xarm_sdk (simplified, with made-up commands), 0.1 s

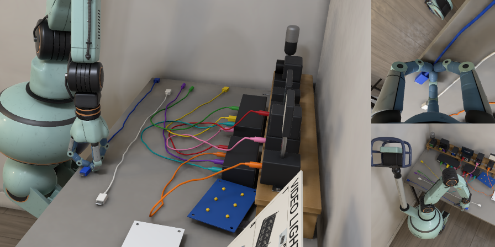R 163 -266 0, 0 0 -100, 98 17 0, 2, tips 0 -10 134, 8 5 134, -6 4 134. Base. Camera 602 -1222 652, -18 88 -45, 98 22 3
arm.set_servo_cartesian([163.5, -265.7, 0.4, -180.0, 0.0, 100.0])
arm.set_gripper_position(14)
arm.move_thumb(0.0, -9.9, 133.6)
arm.move_index(8.5, 5.0, 133.6)
arm.move_middle(-6.4, 4.2, 133.7)
base.move(0.0, 0.0, 0.0)

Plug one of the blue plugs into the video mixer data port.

arm.set_servo_cartesian([163.4, -265.6, -1.6, -179.9, -0.1, 100.0])
arm.set_gripper_position(0)
arm.move_thumb(0.0, 2.1, 124.6)
arm.move_index(-6.5, -4.0, 120.6)
arm.move_middle(7.6, -4.8, 120.7)
base.move(0.1, 0.0, 0.0)
